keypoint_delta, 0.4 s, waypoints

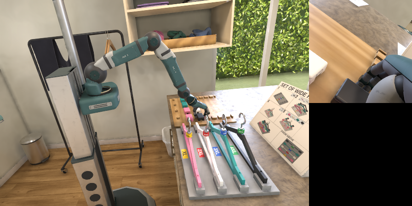R 257 575 1042, 0 99 17, 100 0 -1, 40, tips 15 18 124, 21 73 126, 4 73 125. Base. Camera 603, -4 39 92, 99 10 0

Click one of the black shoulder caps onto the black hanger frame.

R500500500515500500485500500t500508499i500495499m501500500 B500500500
